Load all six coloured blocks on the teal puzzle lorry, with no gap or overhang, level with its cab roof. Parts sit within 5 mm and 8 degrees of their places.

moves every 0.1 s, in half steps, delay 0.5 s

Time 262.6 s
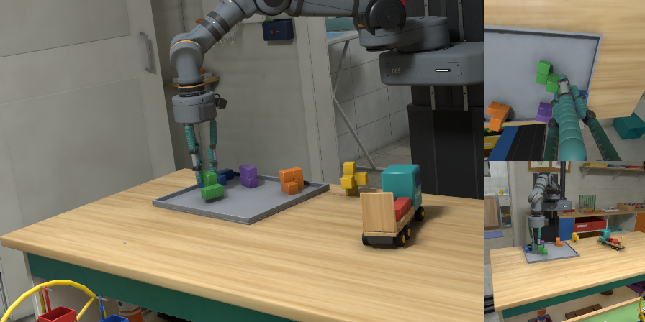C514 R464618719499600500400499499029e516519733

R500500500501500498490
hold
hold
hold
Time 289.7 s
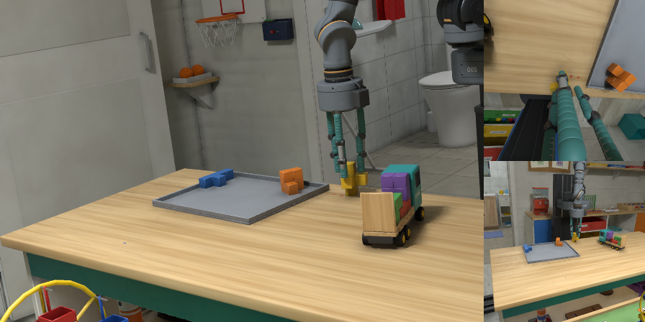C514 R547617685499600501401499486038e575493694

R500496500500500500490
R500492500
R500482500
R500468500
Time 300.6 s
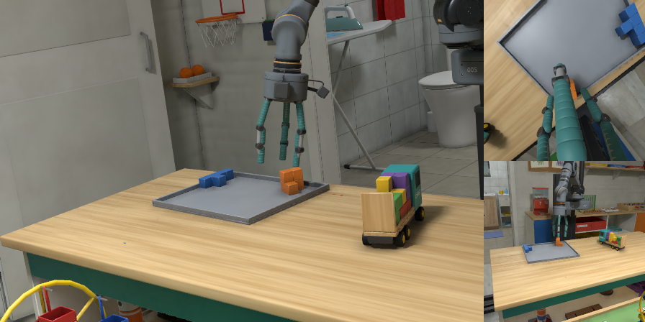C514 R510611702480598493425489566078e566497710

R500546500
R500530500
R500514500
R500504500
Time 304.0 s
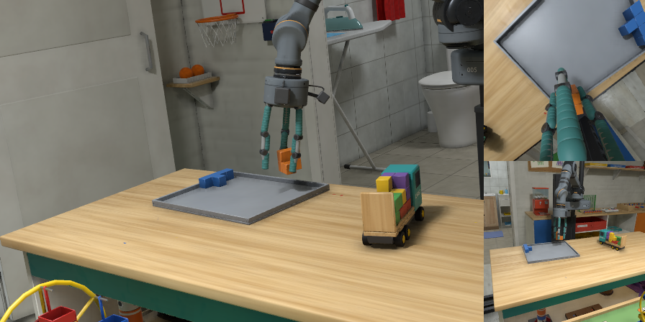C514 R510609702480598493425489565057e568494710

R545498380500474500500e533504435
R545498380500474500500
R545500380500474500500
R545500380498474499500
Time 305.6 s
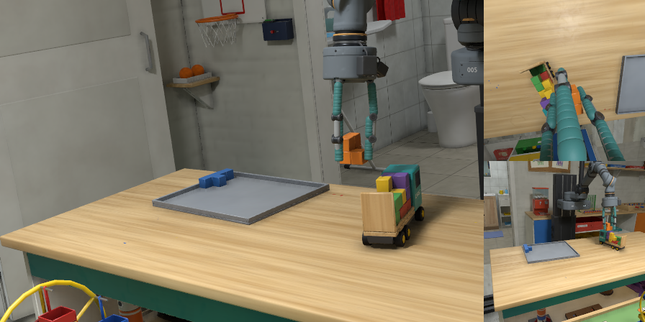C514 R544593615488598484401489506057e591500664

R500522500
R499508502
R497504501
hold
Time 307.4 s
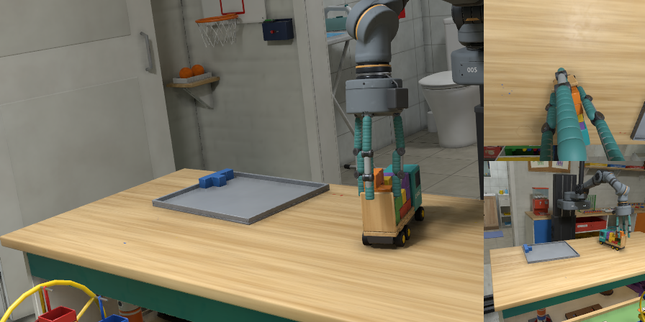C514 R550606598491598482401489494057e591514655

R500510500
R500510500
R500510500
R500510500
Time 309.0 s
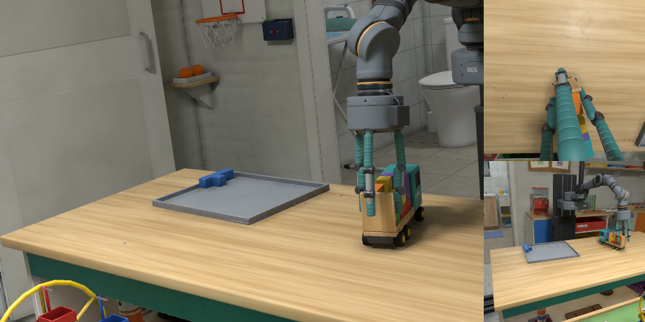C514 R550613597491598482401489494057e590517653

hold
R500498500
R500490500
R500474500
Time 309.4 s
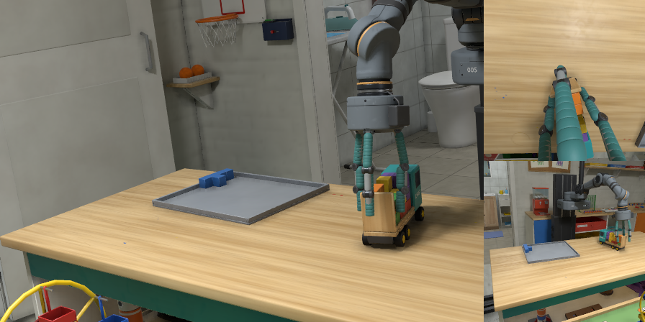C514 R550613597491598482401489494072e590517653

R500454500
R499442502
R499440502
R500452500
R500470500500500500500
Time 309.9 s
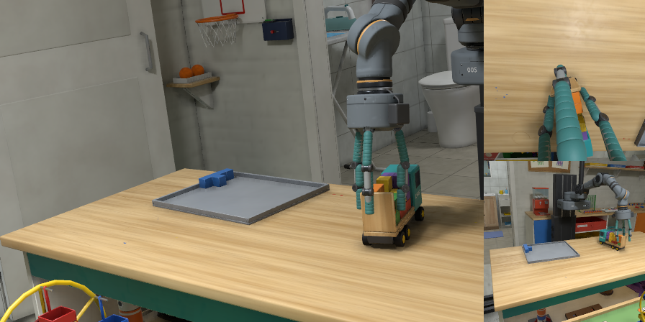C514 R550611597491598481401489494072e590516654

R500486500
R500496500
hold
hold
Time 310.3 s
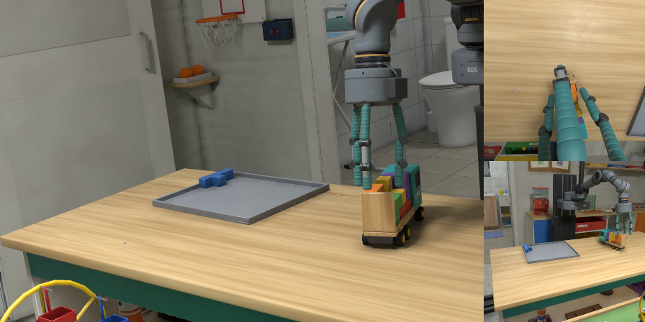C514 R550599598490598481401489494072e591510656

hold
B500496500
B500484500
B500468500
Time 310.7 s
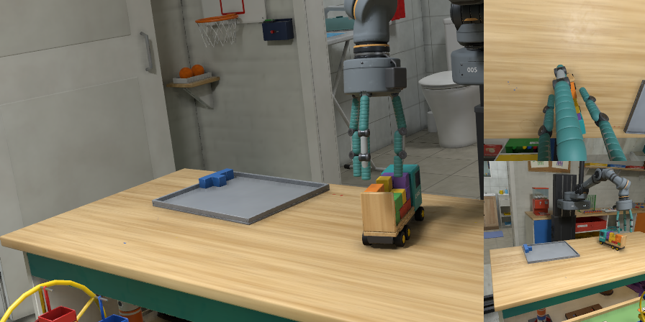C514 R550597598490598481401489494072e592509656

B500454500
B500448500
B500450500
B500459500
B500474500
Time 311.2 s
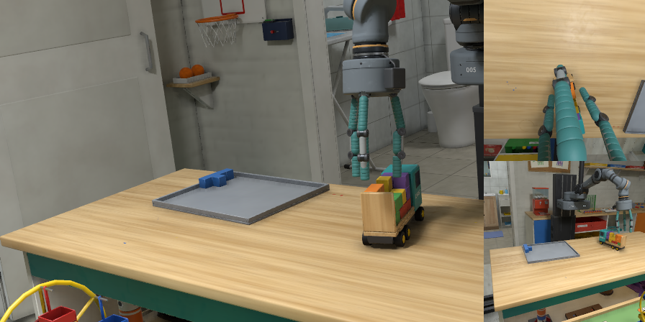C514 R547597600490598482401489494072e587510660

hold
hold
hold
hold
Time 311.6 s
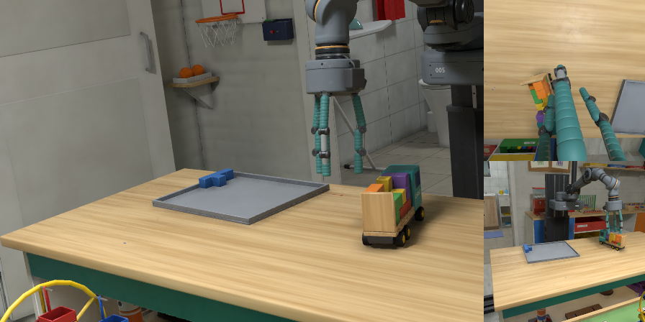C514 R530597615491598481401489494072e571509675

hold
hold
hold
R495502511500508500517
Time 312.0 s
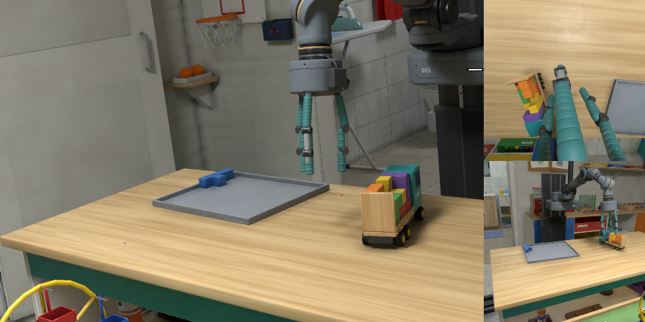C514 R528597617491598481401489494072e570509676

R487502529500518500500
R471506560503538499500
R458512588505558497500
R451516604506570495500
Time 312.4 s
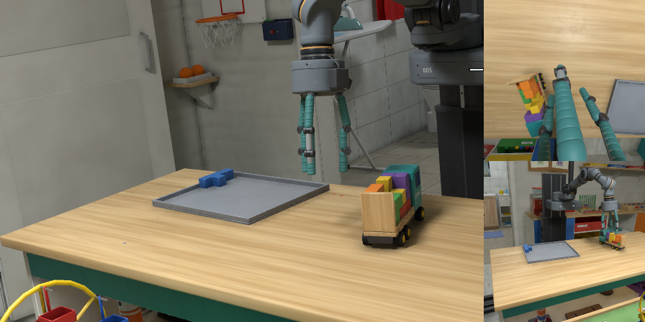C514 R527597617491598481401489494072e569509676

R449518610504574495500
R449516612503576497500
R450516614503574497500
R449516612504574495500
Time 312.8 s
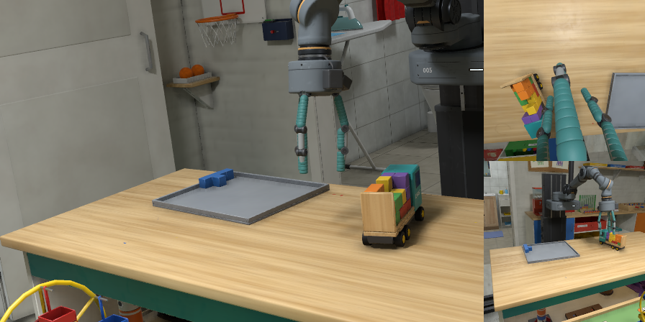C514 R523598626488598485402490514088e568505680

R449518612502576494500
R449518612502574494500
R451518611502574494500
R449518610499574496500
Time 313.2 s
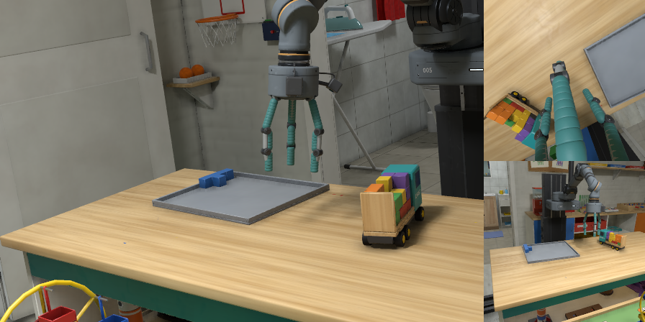C514 R512602650485599494424492564089e563503689

R449518610499574496500
R449516612499574497500
R449516610497574497500
R449518610497574497500
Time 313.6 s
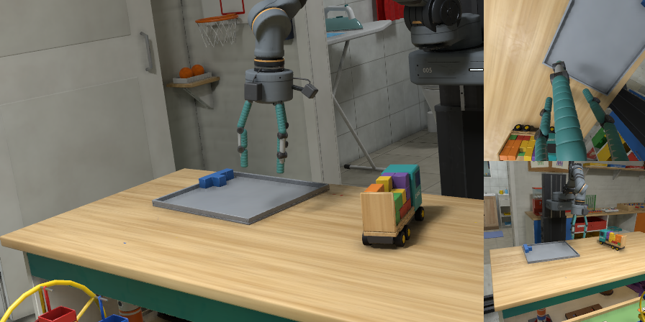C514 R501606674489599502469494595089e553505699

R449518610497574497500
R450518608496574499500
R450518608496574501500
R450522608495574503500
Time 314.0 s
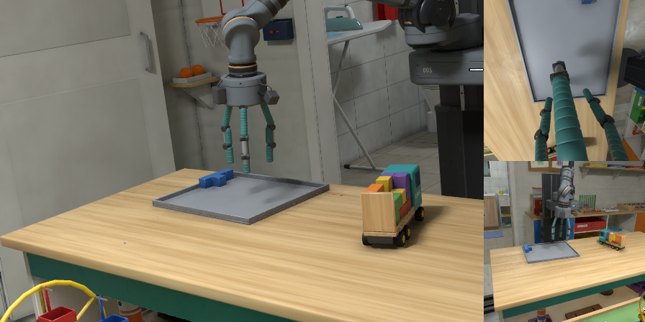C514 R490609698495600506524496597089e542510712

R452524602495570503500
R461524578496554501500
R474520551497534501500
R488514526499518502500
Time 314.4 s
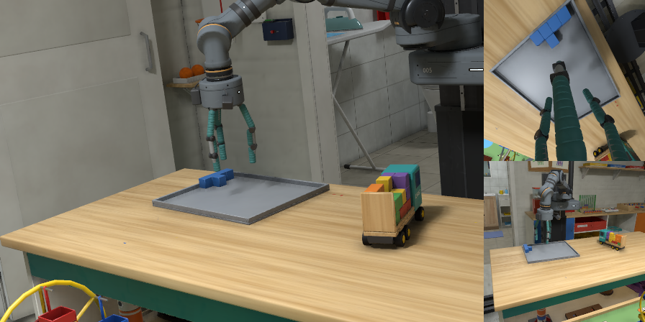C514 R479613721500600504572497569089e532518727

R495508509
hold
R497502501
hold
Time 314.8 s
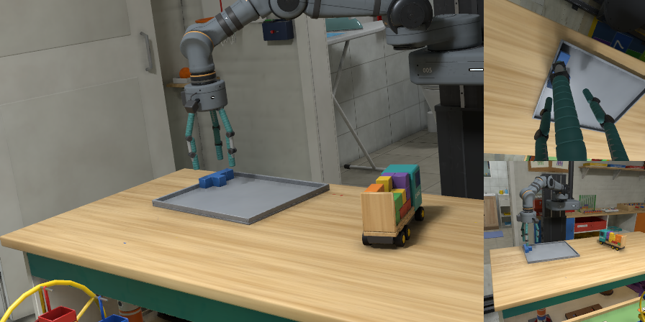C514 R469618741501600500596499529089e525527741

hold
hold
R502510501
R502520501
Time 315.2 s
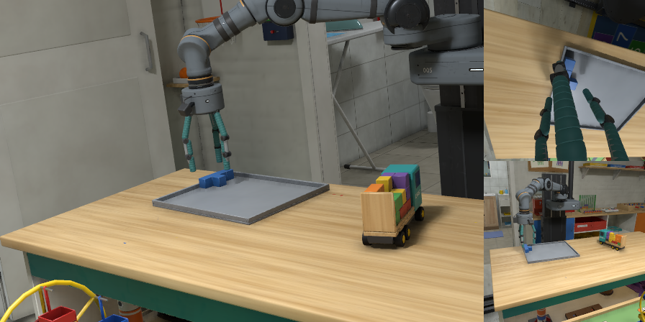C514 R468620743500600500597500524089e524528742

R502528501
R499530502
R499524502
R500514500
hold
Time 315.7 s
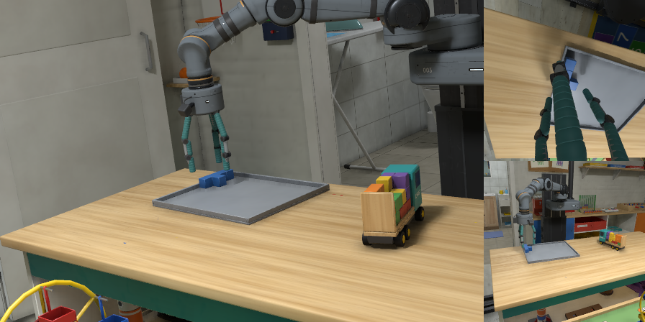C514 R468621743500600500597500525089e524530742

hold
R500500500
hold
R500502500500500500475
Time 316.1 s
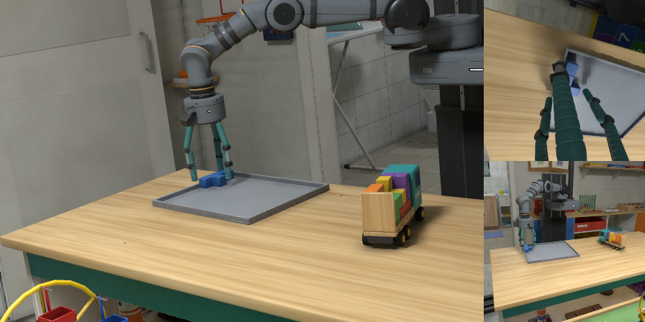C514 R468627743500600500597500525089e524533742

hold
R500500500
hold
hold
hold
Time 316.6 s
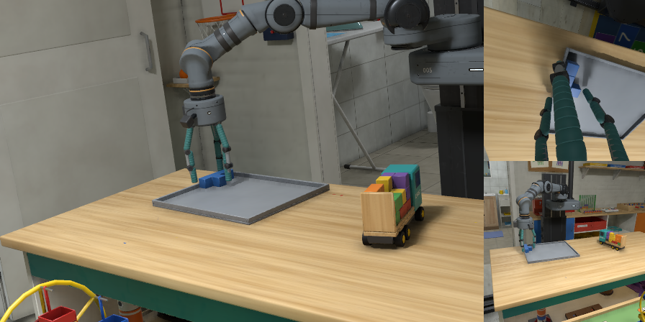C514 R468627743500600500597500525088e524533742

hold
hold
R500500500500500500490
R500496500
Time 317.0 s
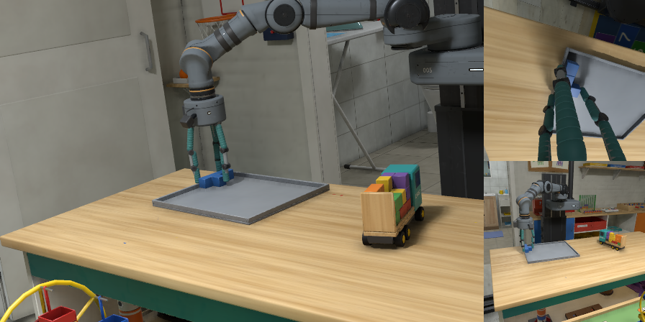C514 R468627743500600500597500525070e524533742

R500488500
R500472500e505488497
R500464500
R500470500
R500482500
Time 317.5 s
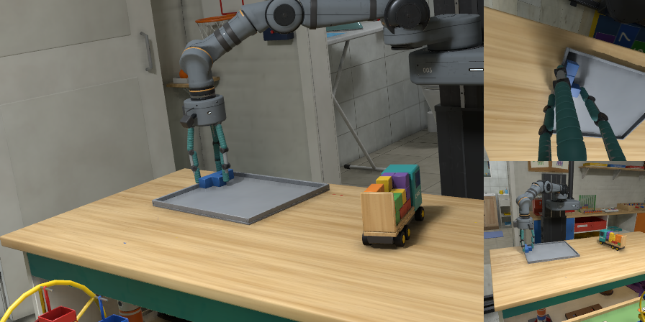C514 R468627743500600500597500525069e524533742

R500492500
hold
hold
R500484500
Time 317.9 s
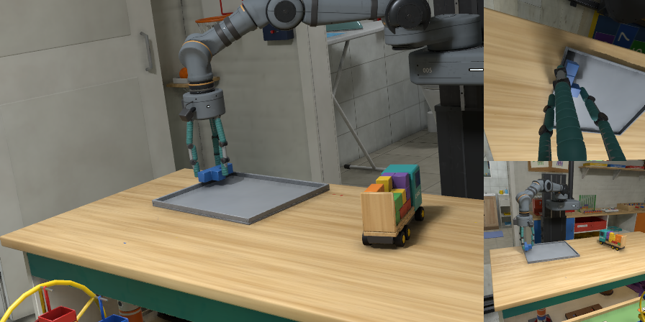C514 R468621743500600500597500525069e525529742

R500464500
R503430497500498500500
R507404492500492500500
R519398472501478498500
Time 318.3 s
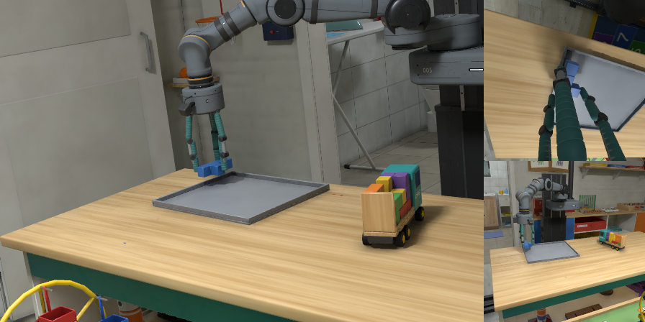C514 R468620743500600500597500525069e525529742

R537414449501462498500
R554444420501442498500
R566472403501428498500
R572490395501422498500
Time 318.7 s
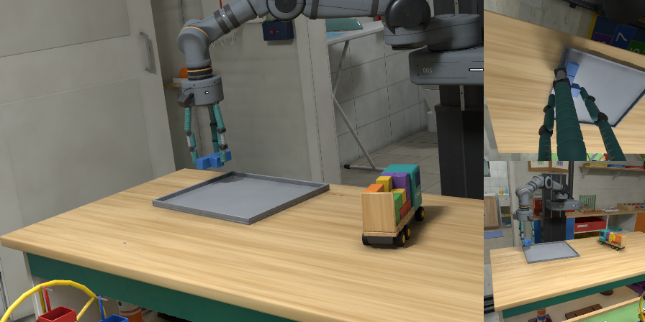C514 R468609743499600500597501526069e527520741

R572496395501422498500
R572498395501422498500
R572500395501422498500
R572500395501422498500
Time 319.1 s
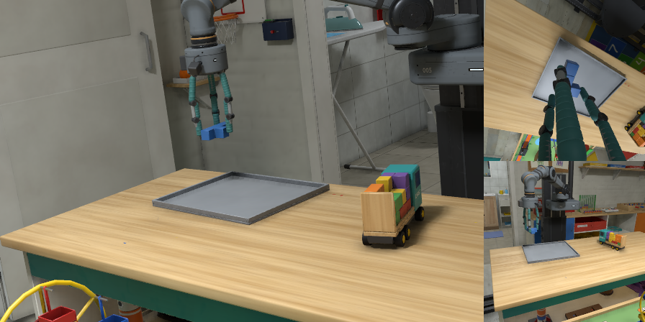C514 R477593730499600500582501557069e537505731

R570498394499422497500
R570498394498422499500
R570500396500422500500
R572500397501422498500
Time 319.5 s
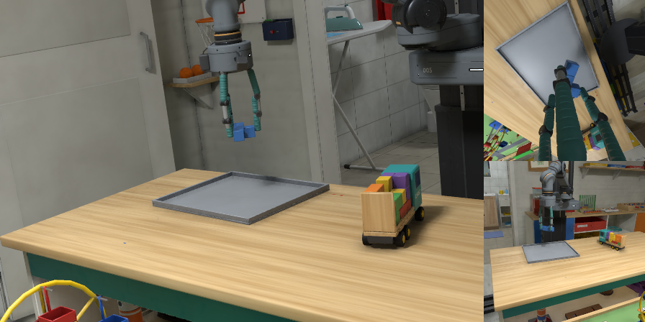C514 R495593705499600500530500595069e549497717

R570498394501422498500
R570498396498422499500
R570500396498422499500
R570500396498422499500
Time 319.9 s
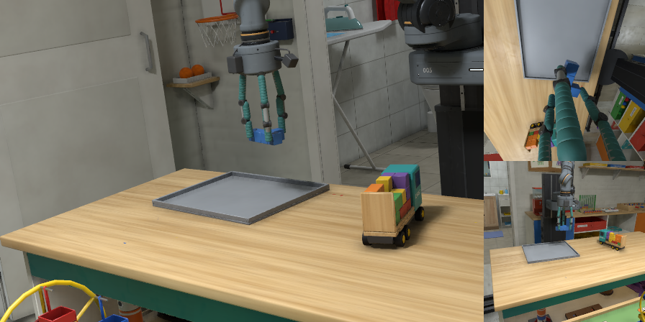C514 R508593685499600500479500598069e559493705

R570500394498422499500
R570500396498422499500
R568498395498422499500
R568498393498422499500
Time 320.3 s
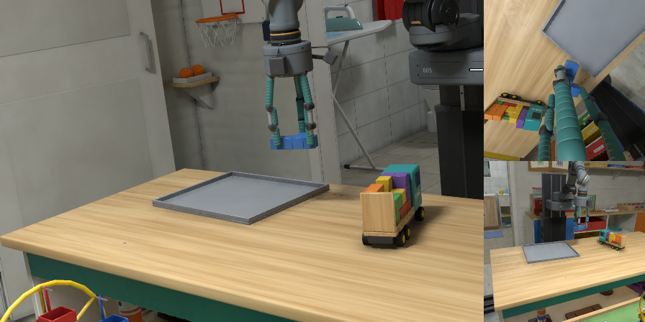C514 R524592662499600500428499569069e567494693

R570502394497422501500
R567508397497424501500
R563514404498430499500
R544522432498450499500
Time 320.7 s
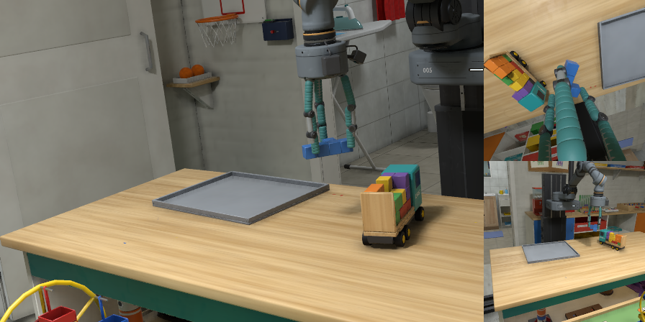C514 R539592640500600500401500517069e575498681

R523526461497472501500
R507516483498488499500
R502508494498496499500
hold
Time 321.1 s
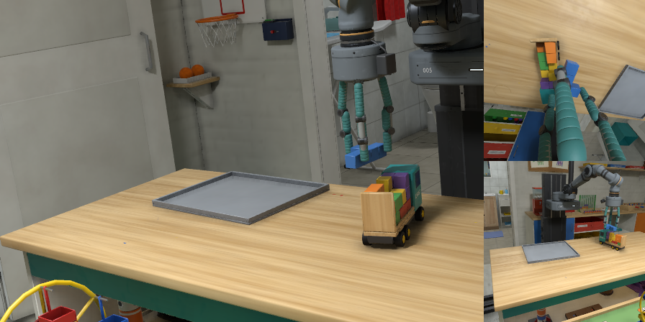C514 R554593618500600499408499461069e582510668

R500502500
hold
R500502500
hold
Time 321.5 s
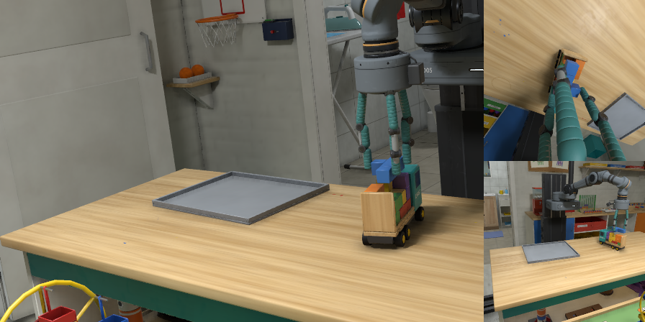C514 R559597610500600499417499444069e583516664

hold
hold
hold
R498502499
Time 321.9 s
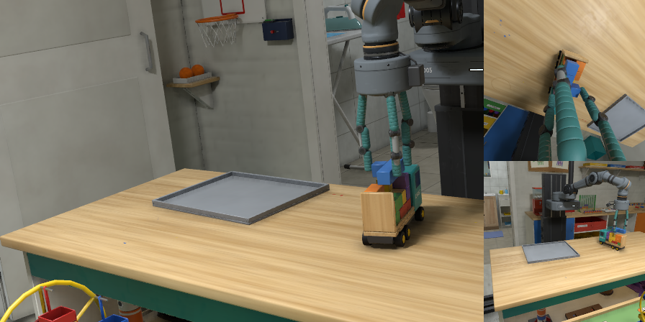C514 R559598610500600498417499444069e583516664

R499506497
R499506497
R499506497
R498508499
R500510500
R500510500
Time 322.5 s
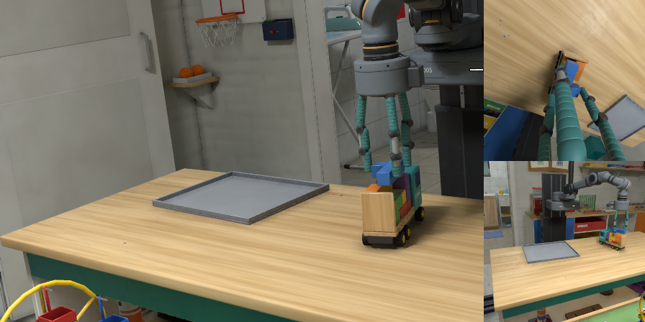C514 R559599610500600499417499444069e583517664

R500510500
R500510500
R500510500
R500510500
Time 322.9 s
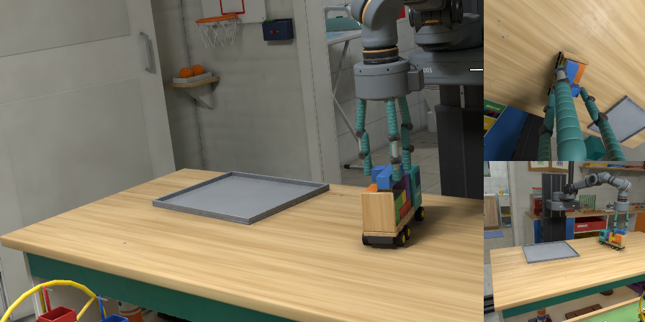C514 R559601610500600499417499444069e583518664

R500510500
R500510500
R500510500
R500510500
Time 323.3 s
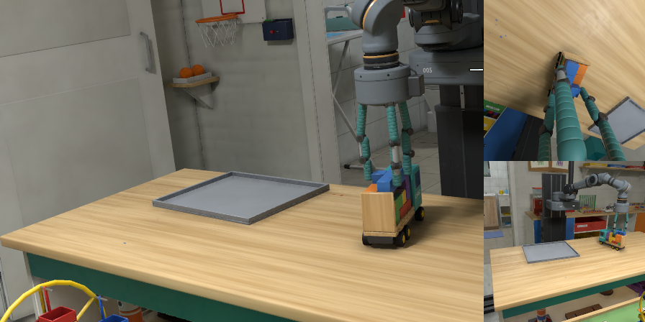C514 R559603610500600499417499444069e583519664

R500510500
R500508500
R500506500
hold
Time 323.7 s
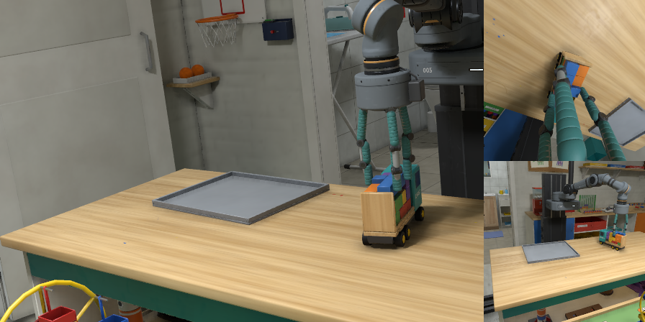C514 R559605610500600499417499444069e583520663

hold
R500500500502500501514
R500500500502500501507
hold
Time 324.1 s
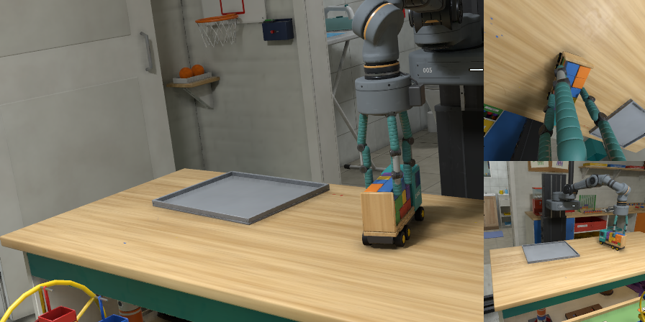C514 R559607610500600499417499444069e583520663

hold
R500498500
R500490500
R500478500
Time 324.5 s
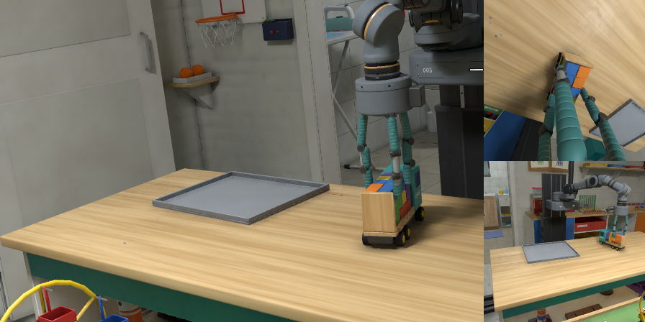C514 R559607610499600500417499444074e583521663

R500454500
R500432500
R500418500
R500416500500500500500
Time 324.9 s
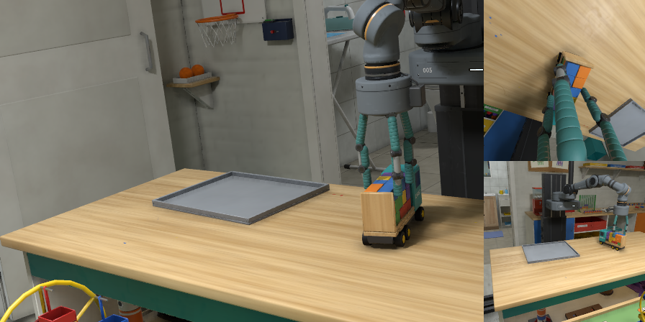C514 R559606610499600499417499444076e583521663

R500426500
R501442503e502532486
R501468504e506534487
R503490503e506520494
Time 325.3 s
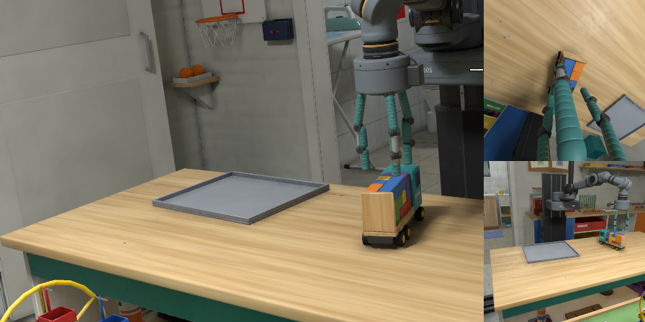C514 R559593609499600499417499444076e583517664

Re503508499
hold
hold
hold
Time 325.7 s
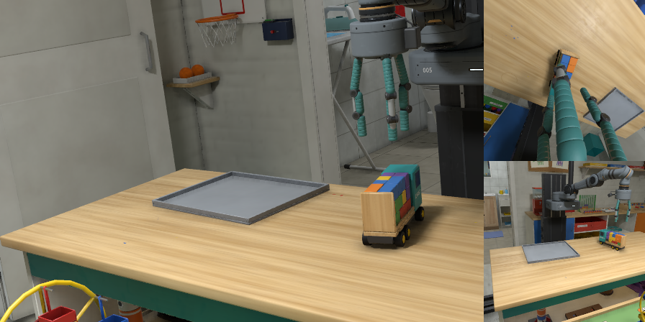C514 R559580609499600498417498444076e584521662

hold
R502502501
hold
hold
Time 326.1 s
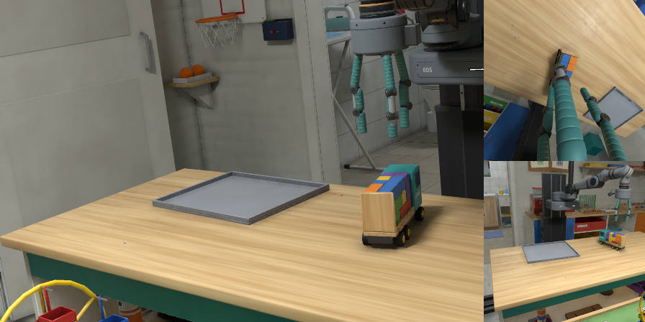C514 R559580610499600499417499444076e584522662

hold
hold
hold
hold
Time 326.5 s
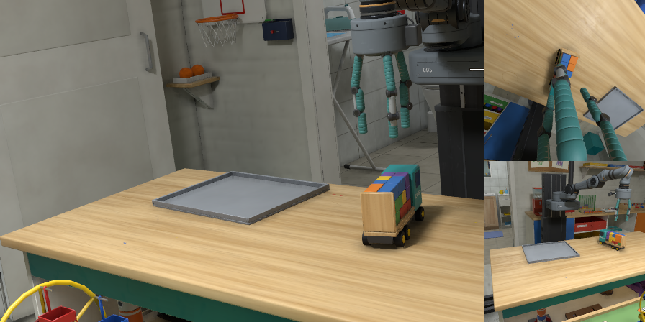C514 R559580610499600499417499444076e584522662

hold
hold
hold
hold
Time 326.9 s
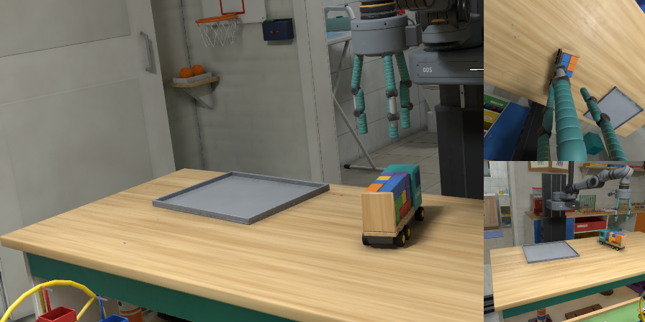C514 R559580610499600499417499444076e584522662

hold
hold
hold
hold
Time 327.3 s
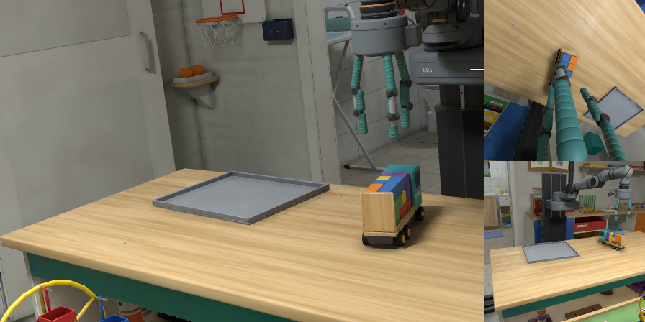C514 R559580610499600499417499444076e584522662

done
